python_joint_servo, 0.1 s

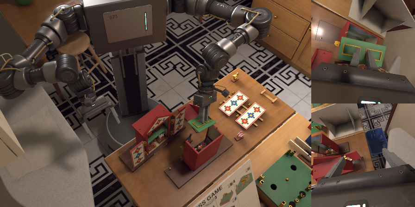R joints 86 45 -76 133 -81 -35 -28, 542 -206 341, 67 24 -71, 34 -94 0, 110. L joints 99 41 -105 118 -59 -27 14, 576 211 279, 53 -18 -83, 40 -81 43, 19. Torso joints 823. Base. Camera 1151 -151 1314, -56 15 -82, 27 96 -1
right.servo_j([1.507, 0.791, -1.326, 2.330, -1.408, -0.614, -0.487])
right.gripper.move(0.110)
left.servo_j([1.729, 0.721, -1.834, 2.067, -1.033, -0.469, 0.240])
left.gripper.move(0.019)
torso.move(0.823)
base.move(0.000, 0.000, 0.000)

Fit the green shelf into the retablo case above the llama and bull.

right.servo_j([1.510, 0.788, -1.327, 2.331, -1.410, -0.614, -0.482])
left.servo_j([1.647, 0.714, -1.822, 1.988, -0.920, -0.490, 0.071])
left.gripper.move(0.012)
